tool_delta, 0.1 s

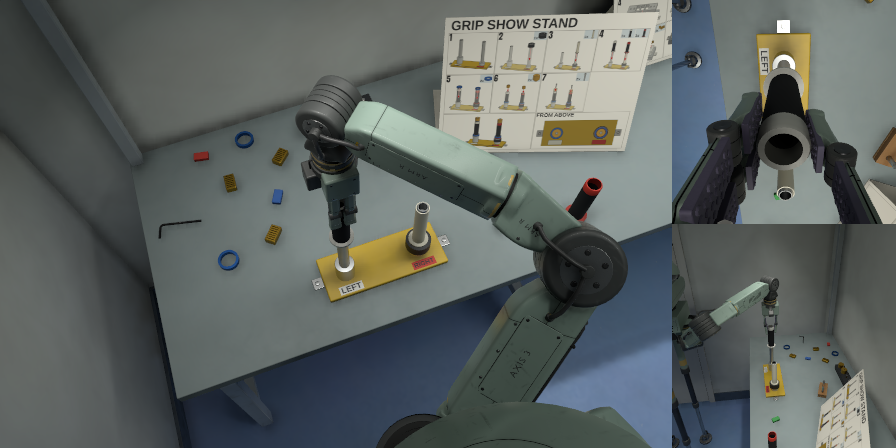R -46 814 471, -1 100 0, -31 0 95, 31. Base. Camera 1893, -5 88 48, 100 6 0

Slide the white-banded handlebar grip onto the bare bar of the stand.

R501501503500500516469 B500500500
